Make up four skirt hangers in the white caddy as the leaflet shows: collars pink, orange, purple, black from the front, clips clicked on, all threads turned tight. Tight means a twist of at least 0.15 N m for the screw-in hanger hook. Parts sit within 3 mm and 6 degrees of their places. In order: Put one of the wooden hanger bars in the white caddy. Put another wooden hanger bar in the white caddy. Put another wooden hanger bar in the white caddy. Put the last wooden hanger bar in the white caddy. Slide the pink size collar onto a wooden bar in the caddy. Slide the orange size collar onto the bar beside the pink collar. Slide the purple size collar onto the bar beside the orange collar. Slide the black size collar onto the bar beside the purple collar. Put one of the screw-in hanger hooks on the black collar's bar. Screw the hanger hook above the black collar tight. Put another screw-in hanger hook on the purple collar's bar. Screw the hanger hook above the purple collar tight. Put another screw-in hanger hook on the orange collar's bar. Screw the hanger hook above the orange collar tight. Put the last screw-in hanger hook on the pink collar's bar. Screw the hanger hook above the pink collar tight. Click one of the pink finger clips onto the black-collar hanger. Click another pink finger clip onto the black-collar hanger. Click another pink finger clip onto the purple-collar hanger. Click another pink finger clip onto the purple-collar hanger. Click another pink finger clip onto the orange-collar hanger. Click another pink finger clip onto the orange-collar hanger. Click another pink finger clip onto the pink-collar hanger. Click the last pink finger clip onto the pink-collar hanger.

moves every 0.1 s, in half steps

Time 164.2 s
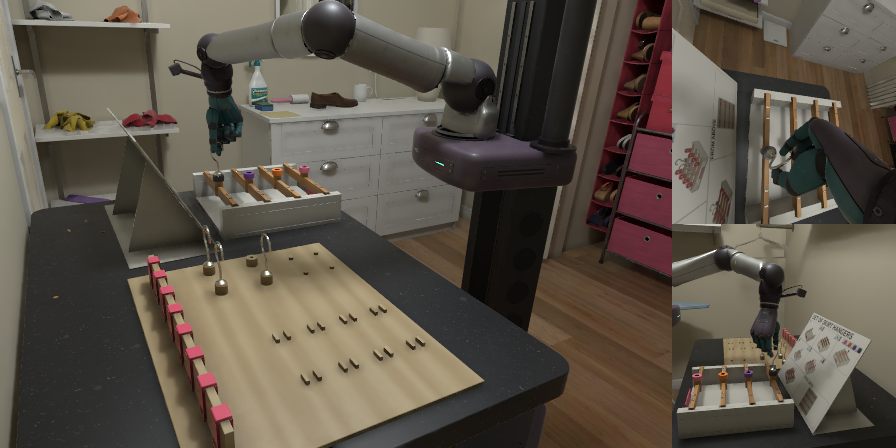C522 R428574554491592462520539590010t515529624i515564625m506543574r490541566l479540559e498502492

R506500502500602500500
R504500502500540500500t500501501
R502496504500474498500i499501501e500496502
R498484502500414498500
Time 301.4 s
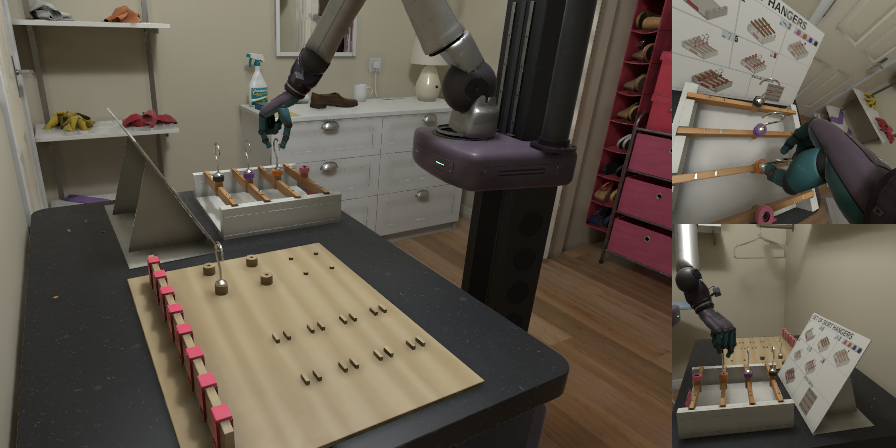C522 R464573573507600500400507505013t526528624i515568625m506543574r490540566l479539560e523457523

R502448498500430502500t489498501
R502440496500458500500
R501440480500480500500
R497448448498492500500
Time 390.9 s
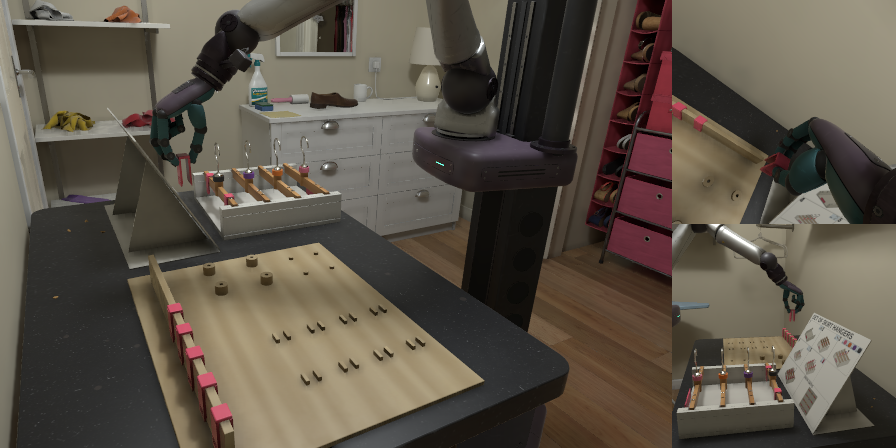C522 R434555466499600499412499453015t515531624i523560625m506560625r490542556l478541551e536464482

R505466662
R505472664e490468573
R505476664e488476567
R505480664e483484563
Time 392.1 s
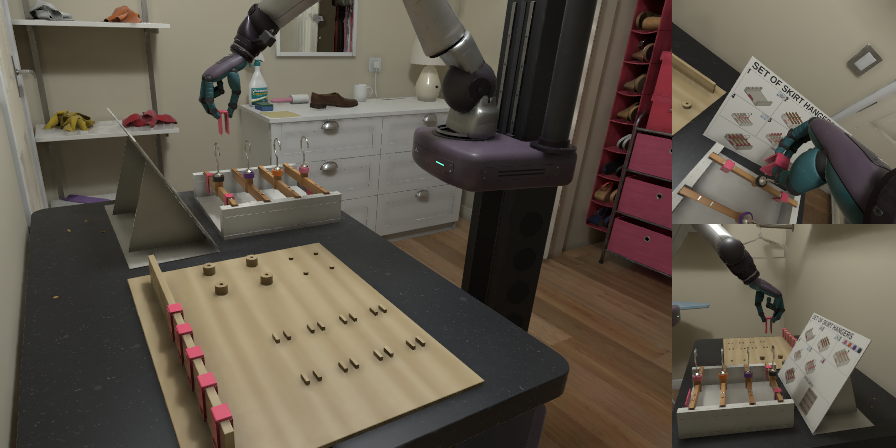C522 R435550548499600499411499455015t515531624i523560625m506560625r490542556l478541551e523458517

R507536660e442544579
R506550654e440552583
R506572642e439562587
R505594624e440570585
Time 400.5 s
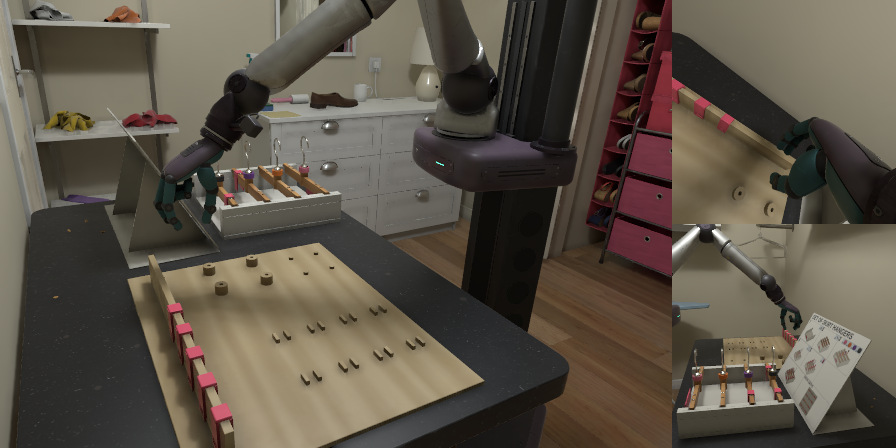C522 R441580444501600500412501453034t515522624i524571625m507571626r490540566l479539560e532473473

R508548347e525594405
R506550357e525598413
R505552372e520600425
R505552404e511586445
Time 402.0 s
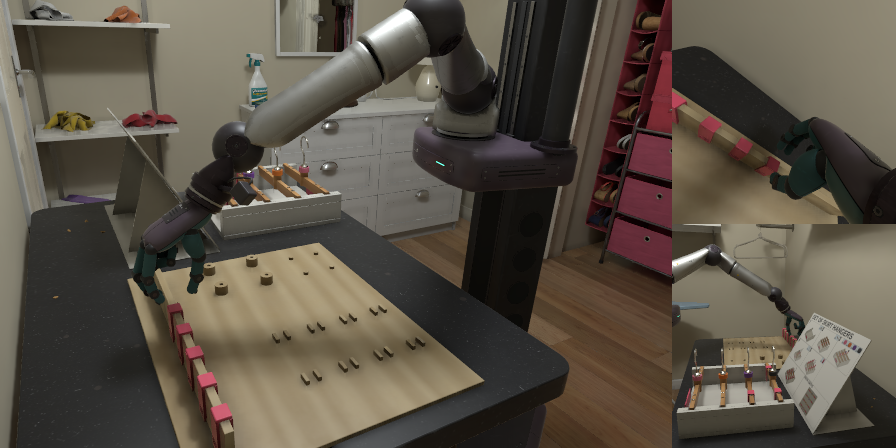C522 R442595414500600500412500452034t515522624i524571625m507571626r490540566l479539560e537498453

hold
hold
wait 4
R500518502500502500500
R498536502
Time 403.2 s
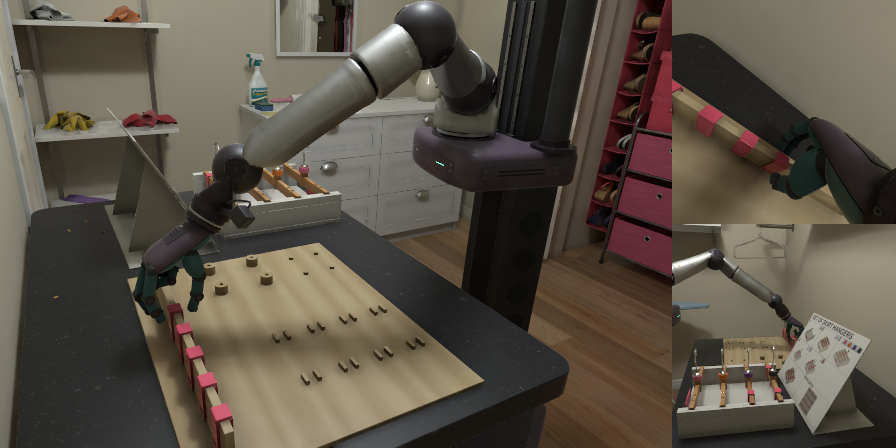C522 R441603414500600500412500453034t515522624i524571625m507571626r490540566l479539560e534502453

hold
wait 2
Rt500505500i500495500m500494500
hold
Rt500505500i500495500m500494500
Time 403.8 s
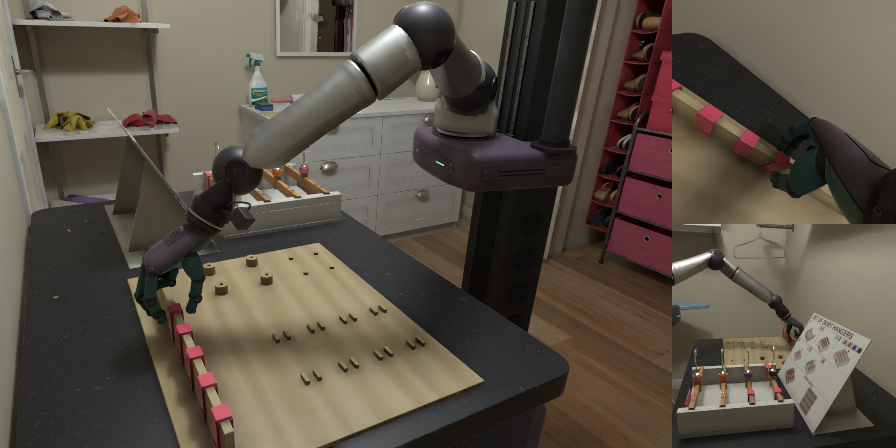C522 R441604414500600500412500453027t515525624i524568625m507567626r490540566l479539560e534503453

Rt500505500i500495500m500494500
Rt500504500i500495500m500494500
Rt500504500i500495500m500494499
Rt500504500i500495500m499499499
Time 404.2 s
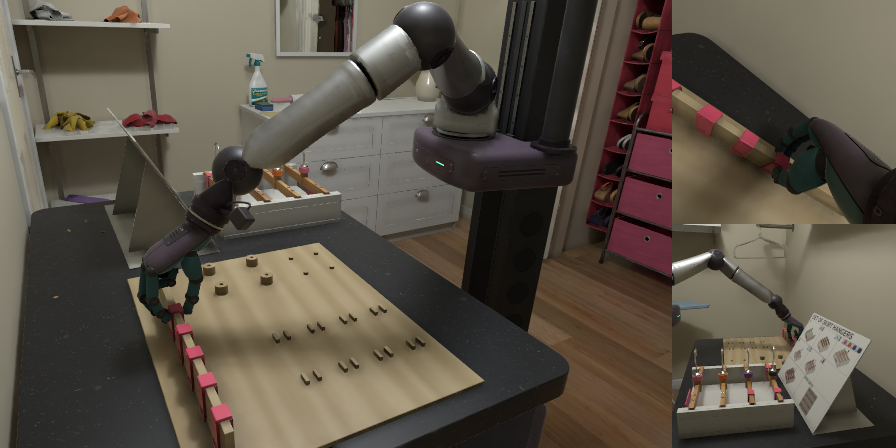C522 R441604414500600500412500453018t515530625i524563625m507562626r490540566l479539560e534503453

Rt500502499i499499499m499496498
Rt501509497i499496498m499493497r500500498l500500498
Rt502515495i498493497m500490496r500500497
Rt502517495i499492498m500489496l501500497
Rr500500497
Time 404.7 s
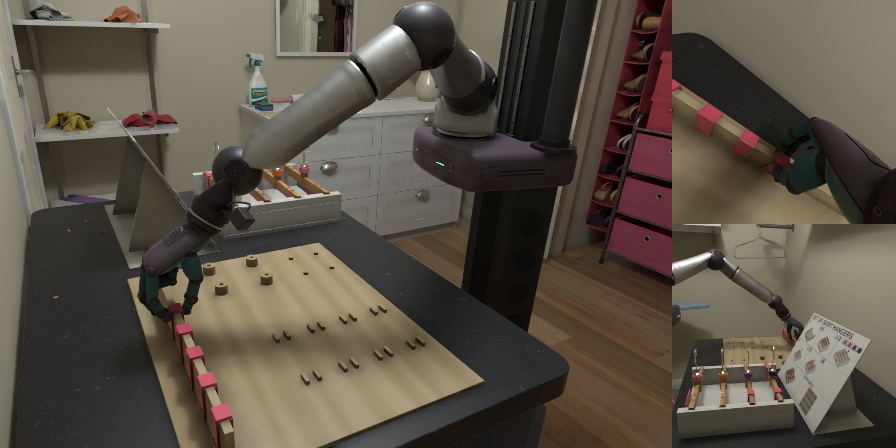C522 R441604414500600500412500453015t515532624i524561625m507561626r490540563l479539558e534503453

Rt501515495m499490496r500500497l501501497
hold
Rr500500497l500500498
Rl500500498
R502496502r500501497l500500498
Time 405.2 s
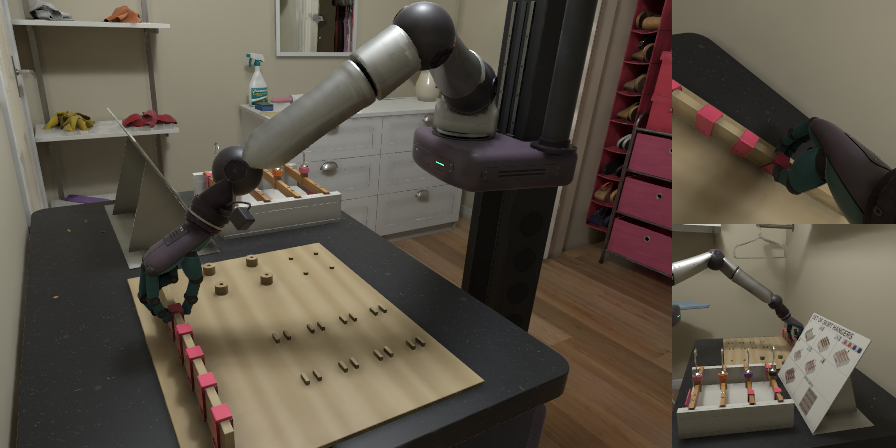C522 R441604414500600500412500453015t515532624i524561625m507561626r490540559l479540554e534503453

R502484502
R502466502r500501498l500501498
R502440502
R502418504
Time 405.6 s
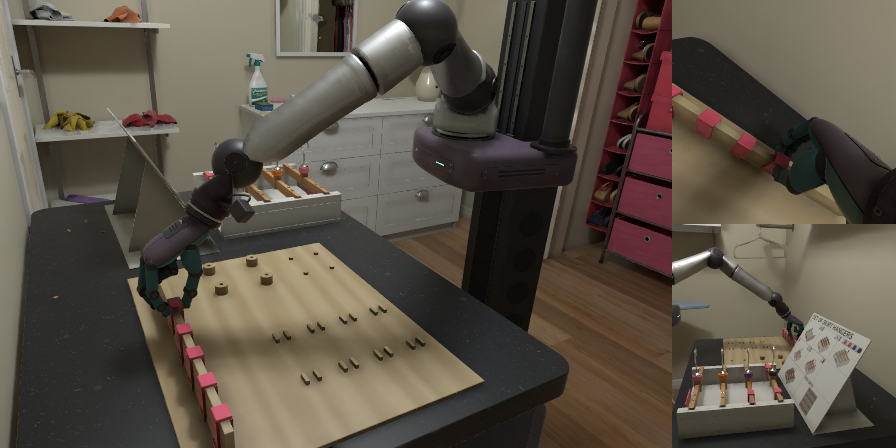C522 R441600414500600500412500453015t515532624i524561625m507561626r490541557l478541552e535500453

R503388510r500501499l500501499e532448506
R503364518e537436512
R506354542e537420524
R510358570r499502499e534408538
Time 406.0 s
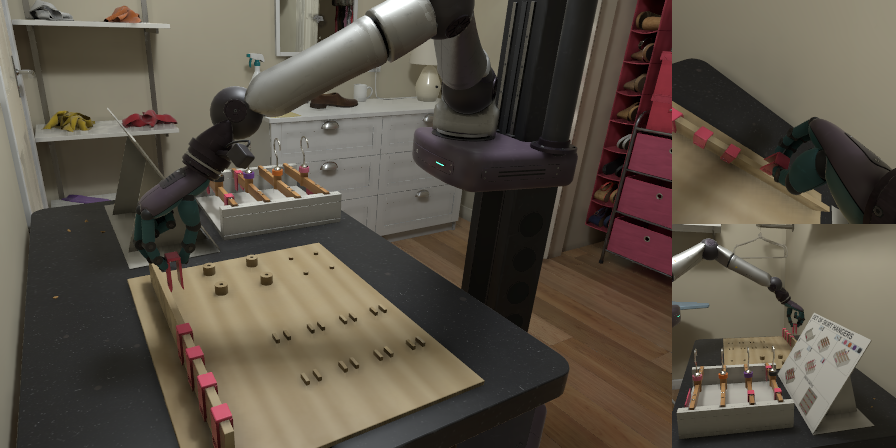C522 R441579417499600500412499453015t515531624i524561625m507561626r490542556l478542551e541489455

R514384603500502498500
R517410629
R520444647
R522466657502500500500e502416582
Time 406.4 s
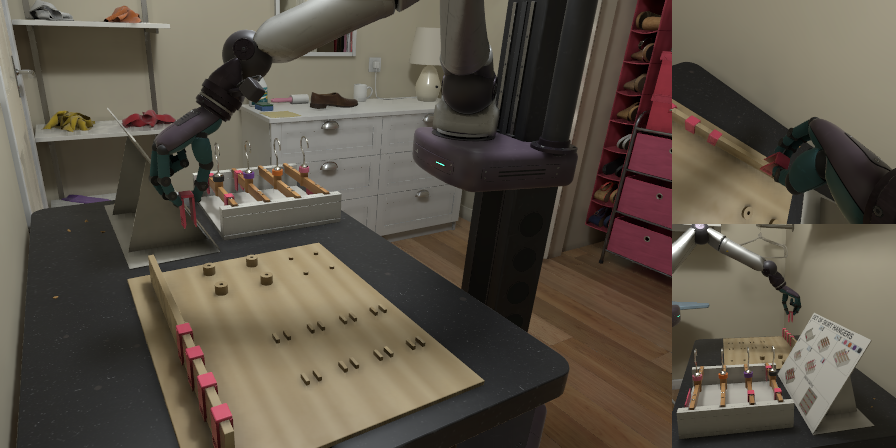C522 R444562436500600499411500454015t515531624i524561625m507561626r490543555l478542551e545472466

R523486661e495428584
R525498663e489438587
R523508663502502500500e483446589
R525514663e479454589
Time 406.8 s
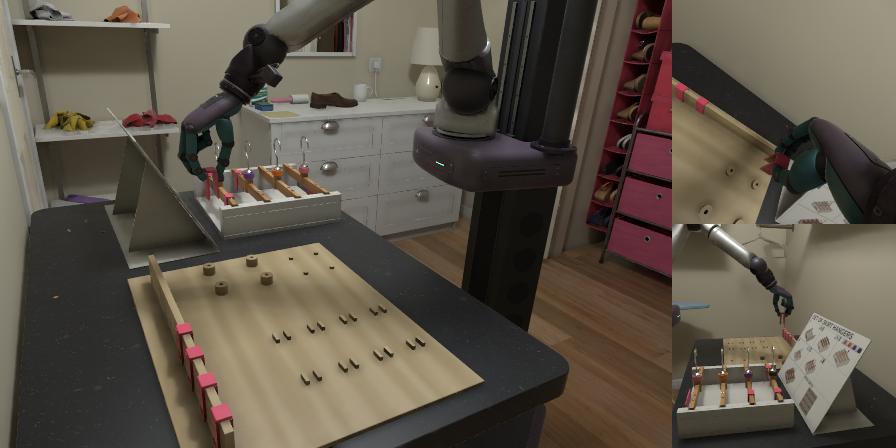C522 R447561463500600500411500454015t515531624i524561625m507561626r490543555l478542551e543460481

R525520663e475464585
R525524663e472474580
R523528661e468484572
R523528661500502500500e465492564
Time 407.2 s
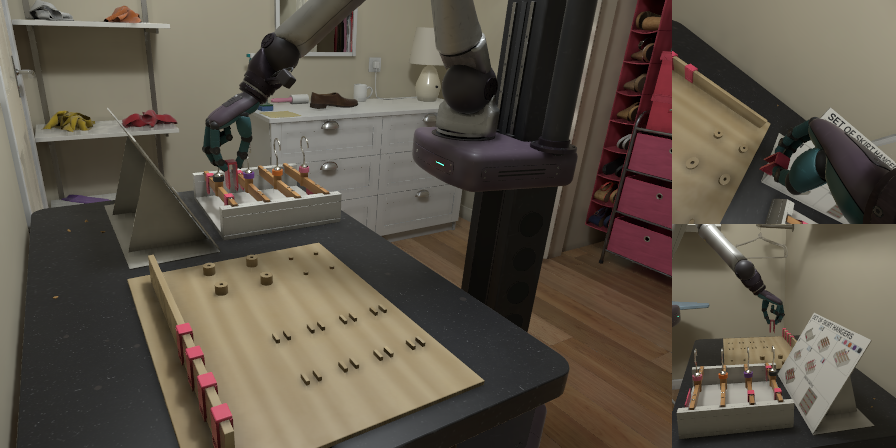C522 R451565490500600501411500454015t515531624i524561625m507561626r490543555l478542551e539455495

R523530659
R523532661502502500500
R523536659
R522538657
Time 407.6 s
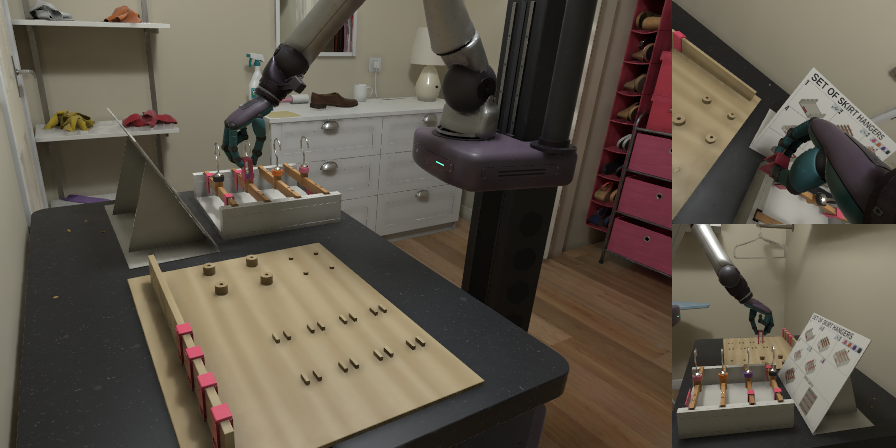C522 R454571517500600501411500455015t515531624i524561625m507561626r490543555l478542551e531455505

R522542645e437530549
R519544629e434536546
R515550593
R509548558
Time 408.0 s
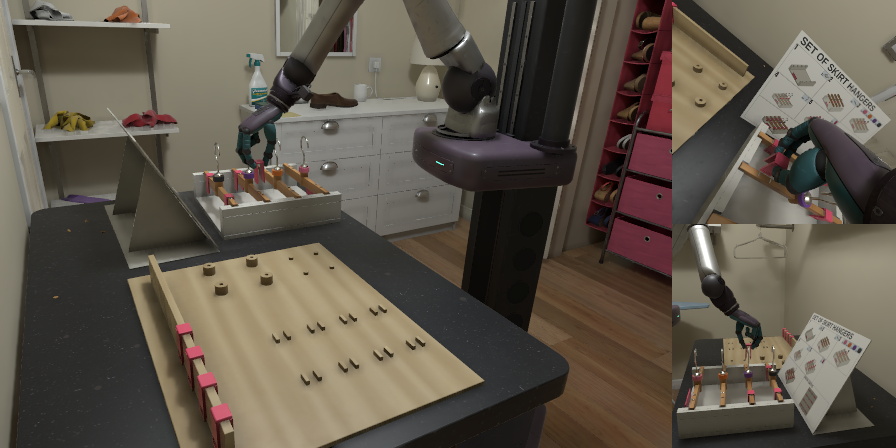C522 R457578539500600501411501455015t515531624i524561625m507561626r490543555l478542551e521460513

R505536526
hold
hold
hold
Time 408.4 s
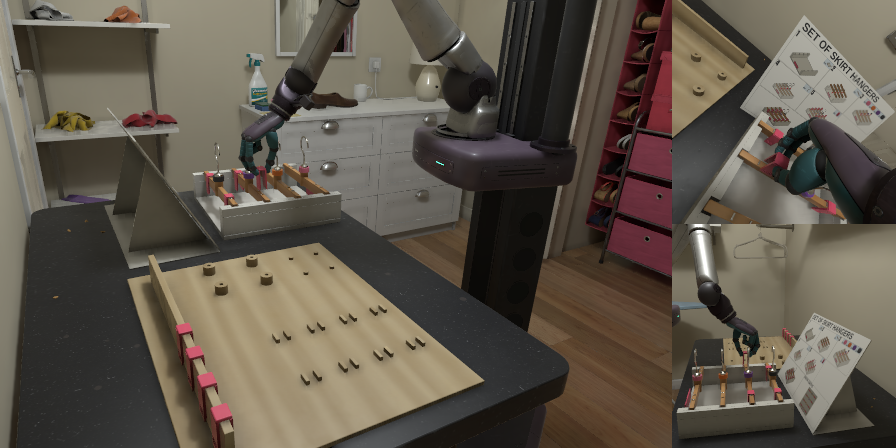C522 R457583542500600501411501455015t515531624i524561625m507561626r490543555l478542551e517463515

hold
hold
hold
R502500500
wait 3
R502498500
hold
hold
R500504500494500504500
R498510502490498507500
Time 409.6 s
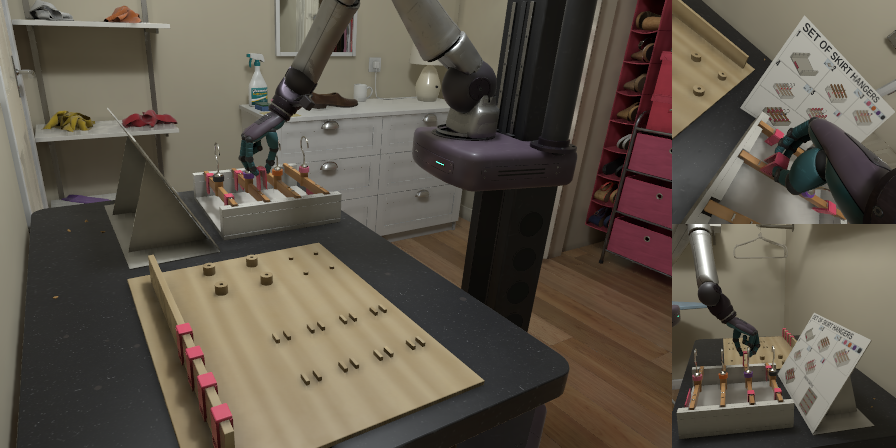C522 R457583542499600501411500455015t515531624i524561625m507561626r490543555l478542551e517463515

R500516502490498507500
R500518502
R500522500
R502528500
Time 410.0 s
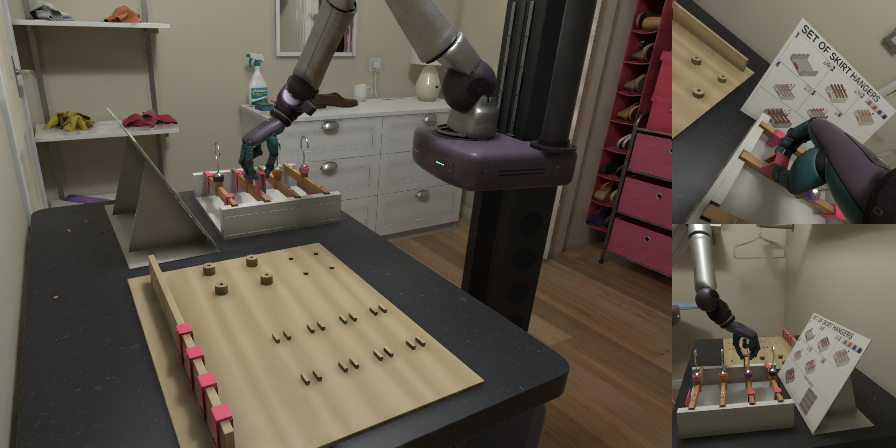C522 R457586542497600497411496454015t515531624i524561625m507561626r490543555l478542551e514466518

R502538502
R502546502
R500546502
R500538502t500515495i498492497m499492496
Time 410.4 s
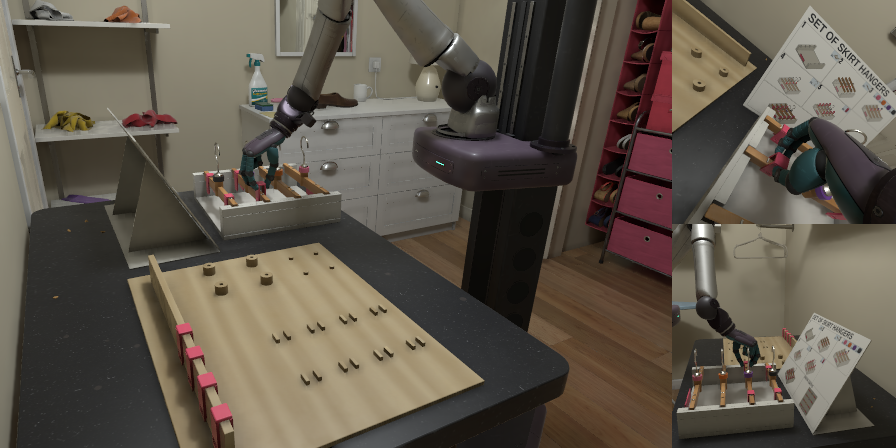C522 R457593542497600497411496455015t515531624i524561625m507561626r490543555l478542551e509471519

R500526502
R502518500
R502510498
R504506496
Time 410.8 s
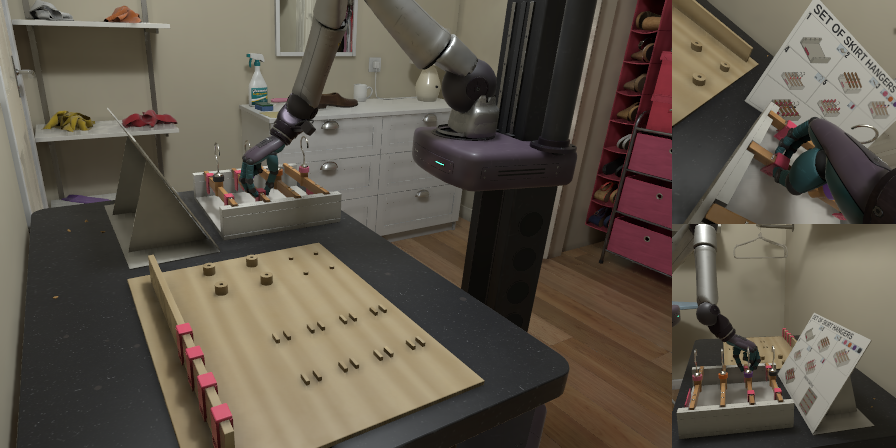C522 R456597542497600497411496455015t514531624i523560625m506560625r490543555l478542551e506473520

R504506498
R502510500
R502514502
R502520502
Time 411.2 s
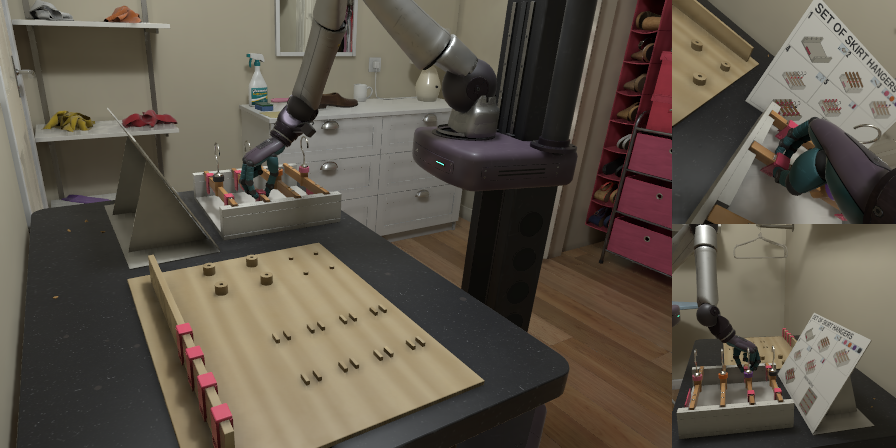C522 R456598542496600497411495455014t514531624i523560625m506560625r490543555l478542551e506474520

R502520502
R502518502500500500500
R502506502m500493498
R504496502
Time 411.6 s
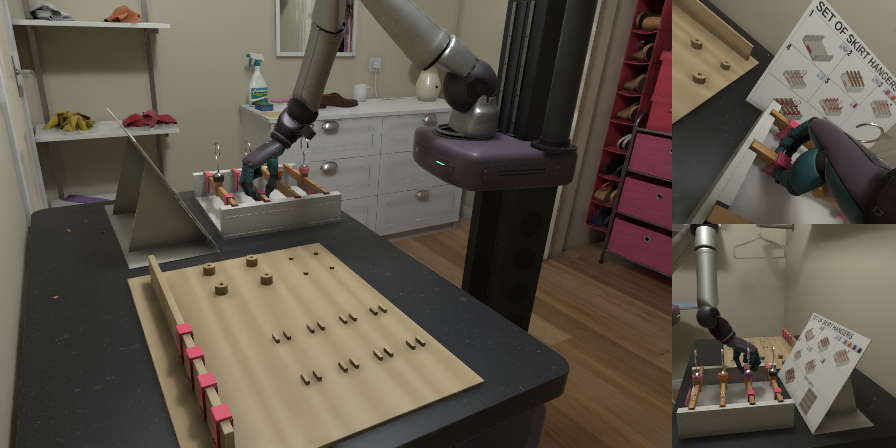C522 R456599542496600497411495455014t513530624i523560624m506560624r490543555l478542551e505475520

R504488502
R502484502
R502484500
hold
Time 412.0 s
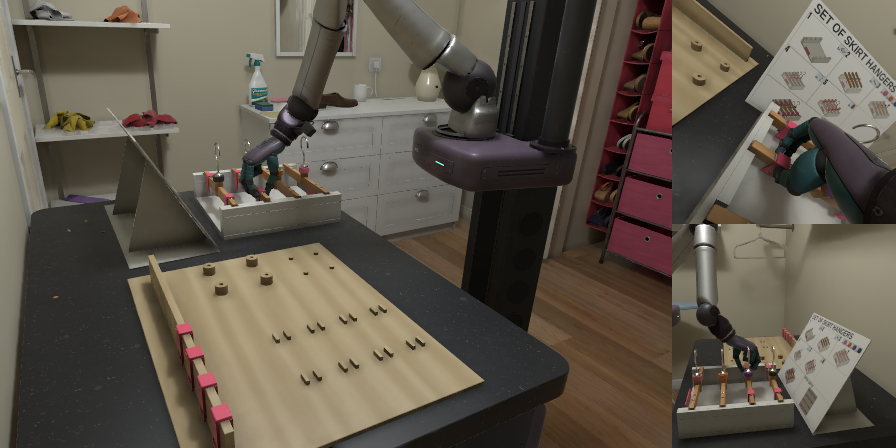C522 R456597542496600497411495455015t513530624i523560625m506560625r490543555l478542551e507473520

hold
hold
R502502502t501513497i500495499m500495499
Rt500504499i500498499m500498499
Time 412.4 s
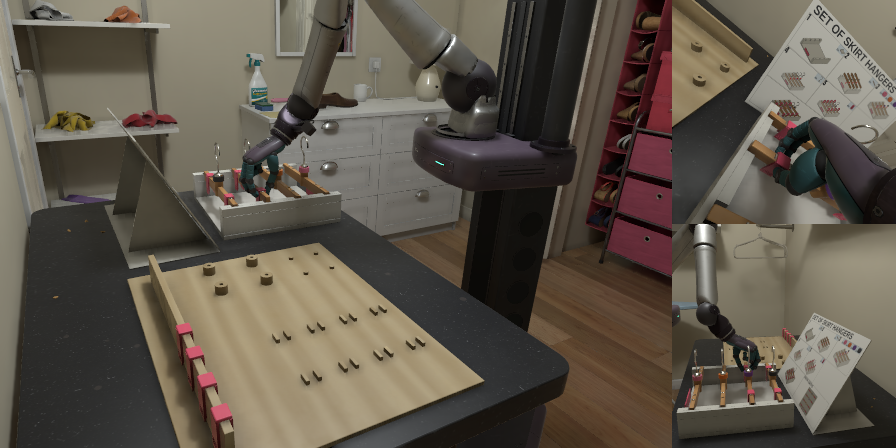C522 R457597542496600497411495455015t514531624i524561625m507561626r490543555l478542551e507473520

R502482500t500499500i500501500m500501500
R502456494t500496500i499503500m500503500e527472485
R500436468t500495500i500505500m500505500
R497432436t501492500i500508500m500510499r500498504l501498504
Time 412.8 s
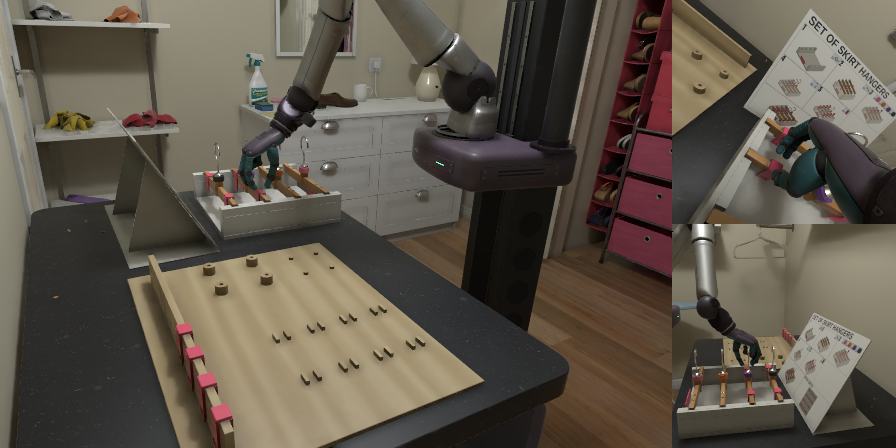C522 R456590539496600496411495455024t514526624i523565625m507565626r490543556l478542551e510469518

R494444396t501495500l500499503
R493460368i500505500m500505500r500498507l501498506
R492474348r500500504l500499503
R492484342502498498500r500500502l500500503
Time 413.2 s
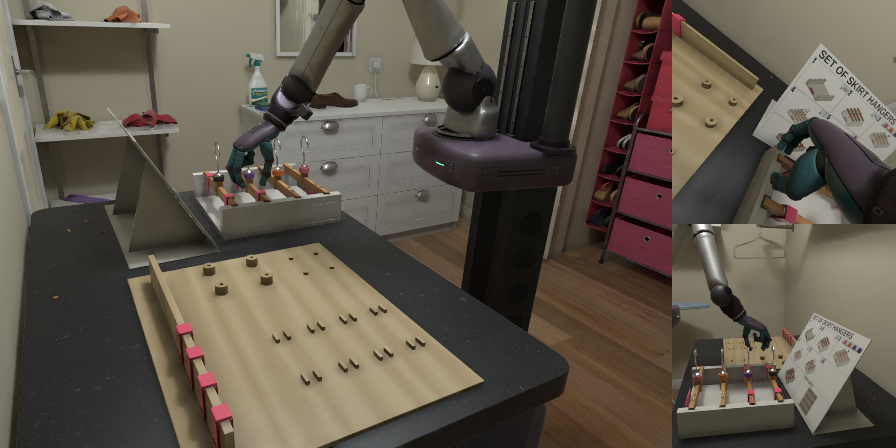C522 R455584518496600497411495455034t514522624i523571625m507572625r490541562l478539557e520462509

R491490340r500500502l500500502
R491492340l501499502
R491496340r500500502l501499502
R491498340r500500502
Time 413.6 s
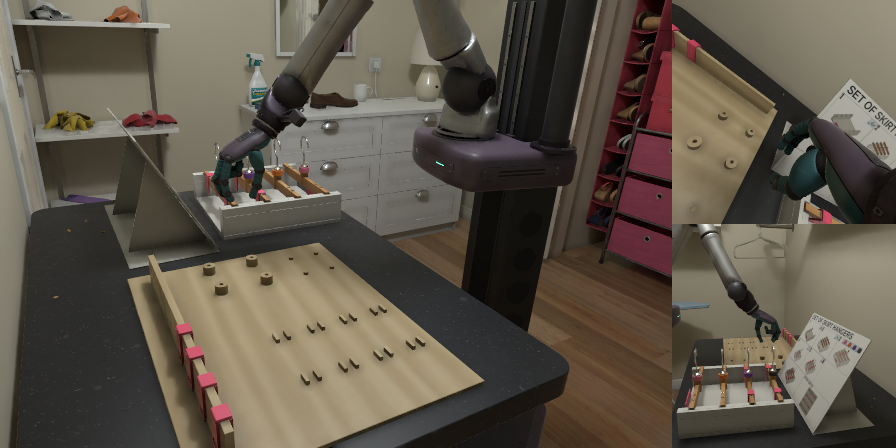C522 R453583490497600498411497454034t514522624i523571625m507572625r490541564l479539559e527460499

R491502340502500498500
R492502342
R492502350r500499501
R495504360500498500500
